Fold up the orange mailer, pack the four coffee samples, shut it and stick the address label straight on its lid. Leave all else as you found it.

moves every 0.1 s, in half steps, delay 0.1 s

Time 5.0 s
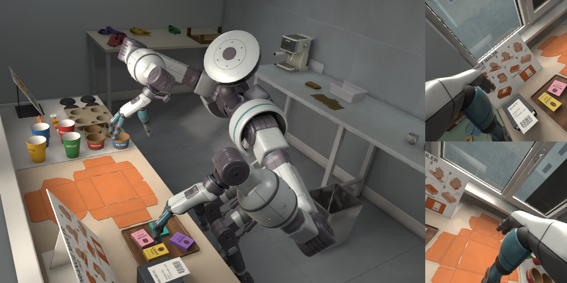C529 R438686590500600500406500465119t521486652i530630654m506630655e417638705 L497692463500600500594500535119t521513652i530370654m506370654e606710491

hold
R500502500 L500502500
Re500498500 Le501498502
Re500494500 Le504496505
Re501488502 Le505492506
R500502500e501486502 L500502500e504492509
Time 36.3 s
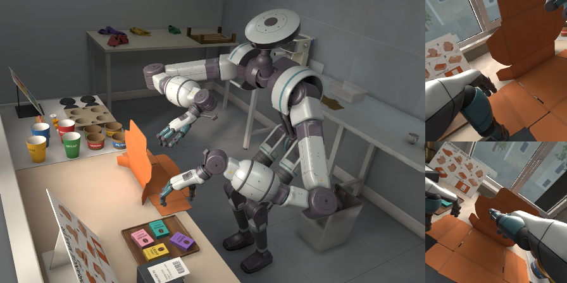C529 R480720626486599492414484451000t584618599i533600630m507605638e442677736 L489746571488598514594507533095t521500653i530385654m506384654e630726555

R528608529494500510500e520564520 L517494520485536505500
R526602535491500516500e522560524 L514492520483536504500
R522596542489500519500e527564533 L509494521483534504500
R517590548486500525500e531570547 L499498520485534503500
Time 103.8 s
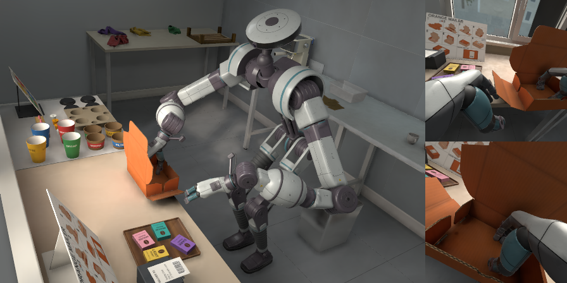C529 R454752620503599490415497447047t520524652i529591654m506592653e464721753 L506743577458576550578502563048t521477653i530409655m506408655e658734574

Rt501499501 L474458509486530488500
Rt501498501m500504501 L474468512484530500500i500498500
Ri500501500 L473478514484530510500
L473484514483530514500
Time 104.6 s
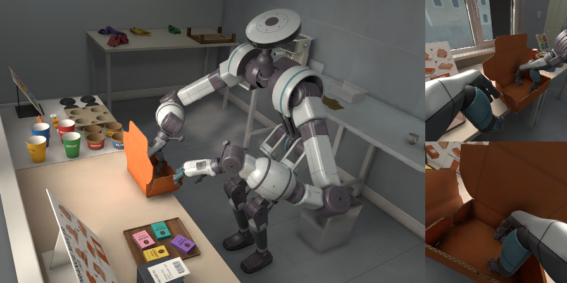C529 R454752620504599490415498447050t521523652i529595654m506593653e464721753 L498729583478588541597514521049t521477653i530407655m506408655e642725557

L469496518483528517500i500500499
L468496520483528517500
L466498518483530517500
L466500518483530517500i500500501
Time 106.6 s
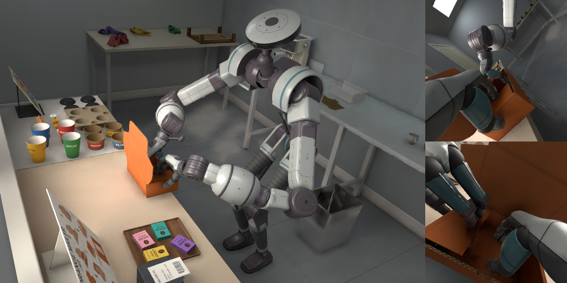C529 R454752620503599490415497447051t521523652i529596654m506593653e464721753 L471740595454588514541535416050t521477653i530405655m506408655e611730557

L494512498490496494500i500502500
L495506496i500503500
hold
Li500503500
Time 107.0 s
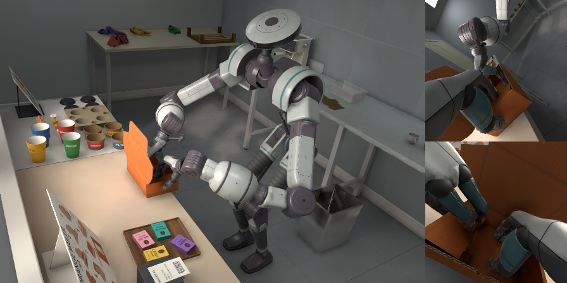C529 R454752620503599490415497447051t521523652i529596654m506593653e464721753 L471742595457590506543526414049t521477653i530405655m506408655e609728556

Lt500498500i500502500m500502500
L491506495498498496500t500495500i500501500m500505500
L490508494498498493500t500495500m500505500
L487512491498498487500t500495500m500505500
L483514489496498483500t500496500m500505500
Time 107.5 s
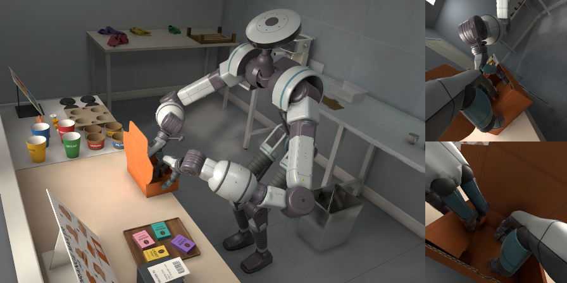C529 R454752620503599490415497447051t521523652i529596654m506593653e464721753 L470742594459591505545525414044t521473653i530405655m506412655e607728556

L479514487494496482500t500496500m500501500
L482514487494496482500t500496500
L485514487494496482500t500496500
L485514487494498482500t500496500
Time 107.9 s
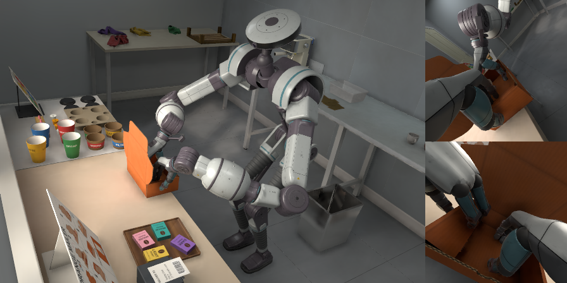C529 R454752620503599490415497447051t521523652i529596654m506593653e464721753 L468744592470595501549516414038t522468653i530406655m506413655e600725554

L485514490496498483500t500496500
L485514490495496485500t500496500
L488516490495496485500t500496500
L488518492495498485500t500496500
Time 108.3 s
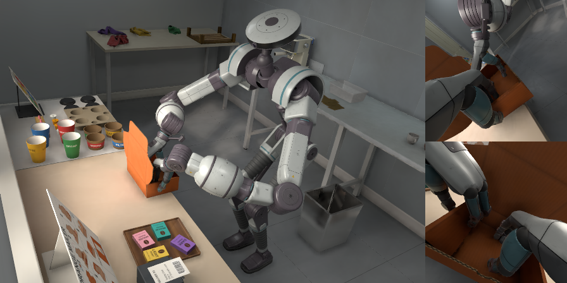C529 R454752620503599490415497447051t521523652i529596654m506593653e464721753 L467746590480598498551509415035t522464653i530406655m506412655e593723553

L488522495496498486500t499496500
L488522498496498486500t499496500
L490524499495500488500t501488496i500510498m500504499
L490524499495500488500t503475491i500519496m500508498
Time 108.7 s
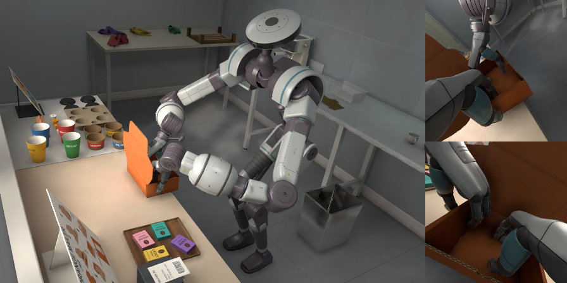C529 R454752620503599490415497447051t521523652i529596654m506593653e464721753 L466749589490599494553500415030t521460654i530406655m506414654e588721554

L491524498501500490500t504465485i499524494m500511497
L491522498507500495500t504468486i499517495
L495524496513500500500t504467486i499517495m500510497
L495524493516500503500i500517495
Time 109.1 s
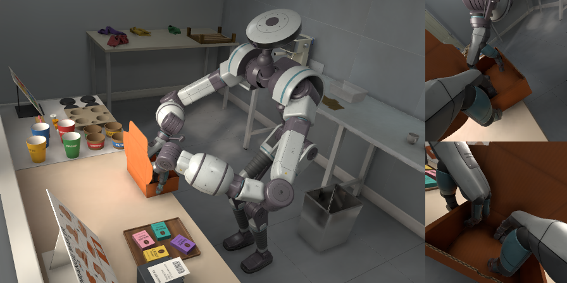C529 R454752620503599490415497447051t521523652i529596654m506594654e464721753 L465750589496600492553496415020t522457652i530416653m506416653e585720554

L497522492516500503500
L495522493517500504500
L497520495516500506500
L497518495516500506500
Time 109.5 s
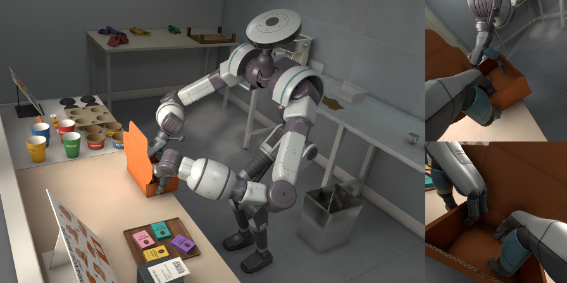C529 R454752620503599489415497447051t521523652i529596654m506594654e464721753 L466750588492600504552508415017t522453651i530416653m506416653e588722555

L495516496516500506500
L494514498515500507500t503474489m501510497
L493512499516500509500
L494508500516500509500
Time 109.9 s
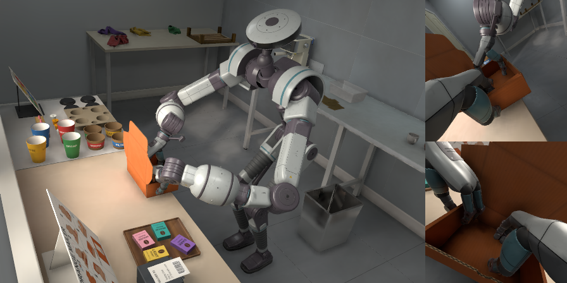C529 R454752620503599490415497447051t520523652i529596654m506594654e464721753 L466751586487598514552519416008t522448650i530420653m506419652e591725556

L493506502513500506500t503479490i500510497
L492506503509500505500
hold
Lt503480491i499511496
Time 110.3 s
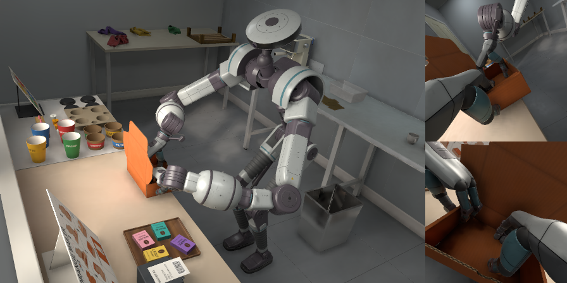C529 R454752619503599490415497447051t520523652i529596654m506594653e464721753 L467751586482596522550528418004t523446649i530422652m507421652e594727557

hold
hold
R499530502 Lt502486494i500507498m500504499
R499518502 L491504508498500499500t501493497i500503499m499502500
R502492501 L491504508495500496500t500496499i500500499m499501500
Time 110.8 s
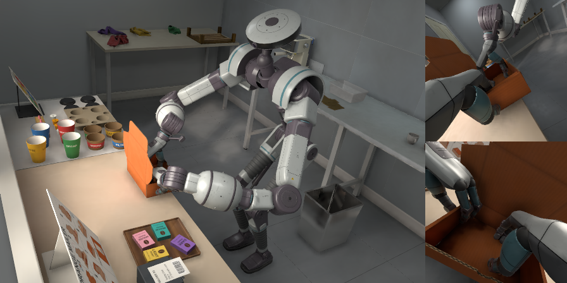C529 R454752620503599490415497447051t520523652i529596654m506594654e464721753 L467751586482596522550528418004t523446649i530422653m507421652e594727557

R504462501495500503500 L491504508492500494500t500499500i500499500m499500500
R510426498492500501500t500498500e486480498 L495504506490500494500t500498501i500502500m500503500
R518408494490498499500e481474494 L498504506490498494500t500500501i500502500
R532414487486498498500t500499500e486484488 L498504506490500494500t500500501i500501500m500503500
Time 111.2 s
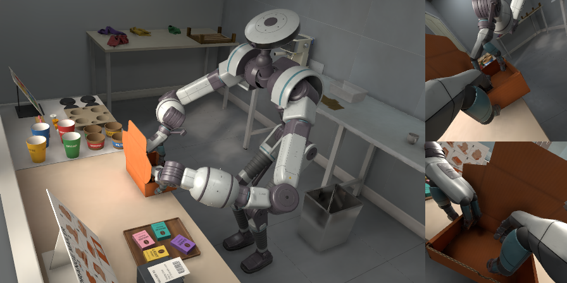C529 R454744620503599487415495448054t521521653i529596654m506596654e463720753 L465751587486598517551522417006t522446649i530420653m505420653e592726556

R544434479483498499500 L496506505492500494500i500501500
R561460468480498499500 L497508503494502495500
R579480460476498501500 L496508502497504497500
R587496453474498499500e535548472 L497508500498506499500
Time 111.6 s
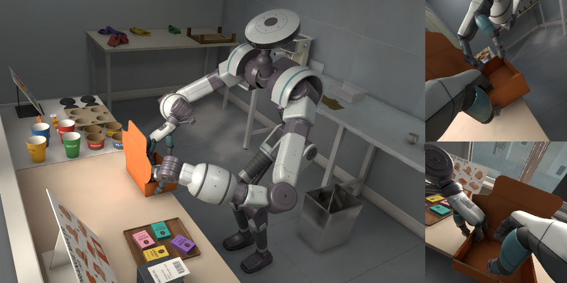C529 R466729614503596473416488447055t521520653i529596654m506596654e462719750 L465751587490599511551514415006t522447650i530420653m505421653e589724555

R584502451476500501500e536548467 L497506500500506500500
R568510448483500501500e533542458 L494506500500506500500
R554514449490500499500e529534454
R535516459496500499500e520522462 L497506500500502500500t499500500
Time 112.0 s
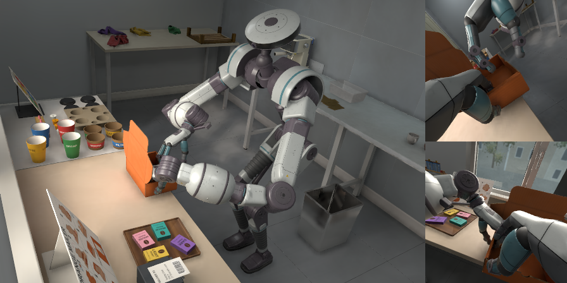C529 R482729603503591459416480449055t521520653i529596654m506596654e469729742 L465751587490599511548514413006t523448651i530420653m505422653e588723555

R521512473
R506508487 L497506500
hold
hold
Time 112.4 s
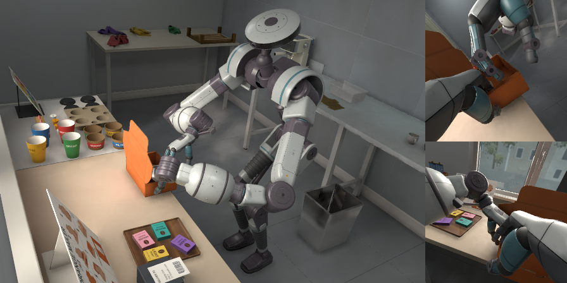C529 R486731598503591458416480450055t521520653i529596654m506596654e472732736 L465751587491599511547514413006t523448651i530420653m505422653e587723555

hold
R500500500
hold
R499506502500498500500
R497512503500496500500
R497520503
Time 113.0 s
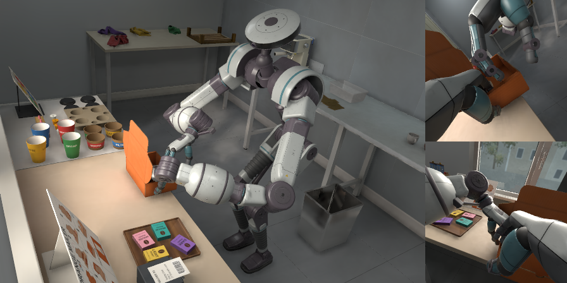C529 R486732598503591458416479449055t521520653i529596654m506596654e472732736 L465751587491599511547514413007t523448651i530420653m505422653e587723556

R499524504500498500500
R500528503
R499528502 Lt498499500
R499534502
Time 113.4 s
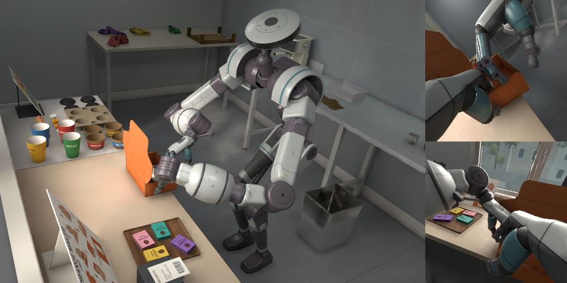C529 R485735599503591458417479448055t521520653i529596654m506596654e474733740 L465751587491599511547514413007t522448651i530420653m505422653e587723556

R497542503e506506518
R497544503m498500502 Lt499499500
R497544500m498498502
R500542497
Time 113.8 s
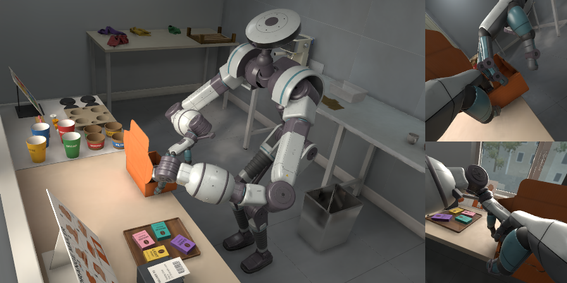C529 R485737600500590456418476449056t521520653i529596654m508597651e474734742 L465751587490599510547514413007t521448651i530420653m505422654e587723556

Rm497496503 Lt500498499
Rm497498505 Lt501496499
R501534496506498490500m497497505
Lt501497499
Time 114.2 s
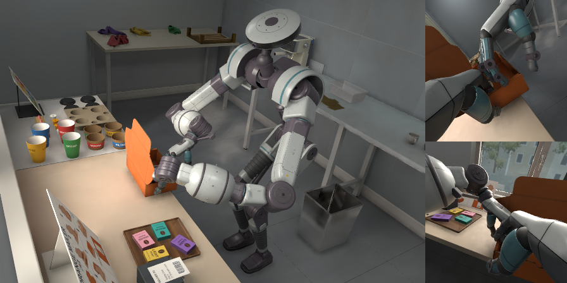C529 R485738600500590456418474449056t521520653i529596654m507598652e475734743 L465751587490599511547514413007t521449651i530421653m505422653e587723556

R500536497m497496504
R500536497t500498500i500503500m497499504 Lt501493498i500502500m501502500
R500528497m497499505 Lt502482493i500509497m501506498
R500518497 L497504500498500499500t504471486i500517494m501510496
